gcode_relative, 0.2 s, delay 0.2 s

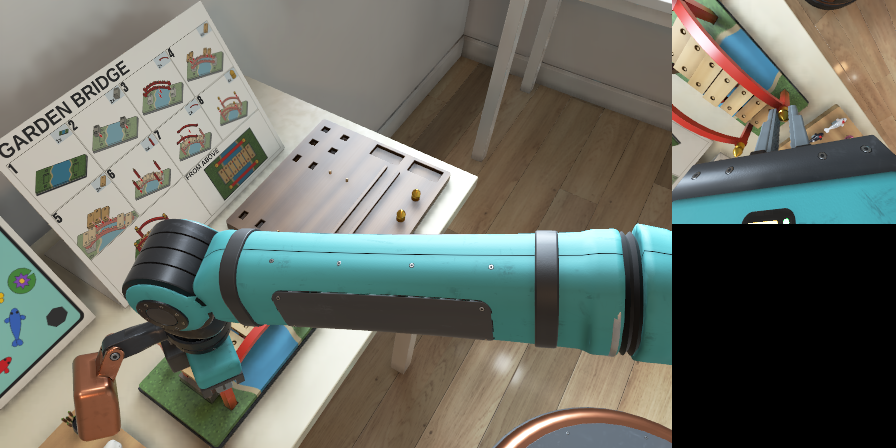R 670 90 115, 1 0 -100, -73 69 0, 14. Camera 427 311 786, 22 -58 -79, -94 -35 -1

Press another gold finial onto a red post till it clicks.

G91 G1 X0.1 Y0.0 Z-1.4 A0.0 B0.0 C0.0 S0.2
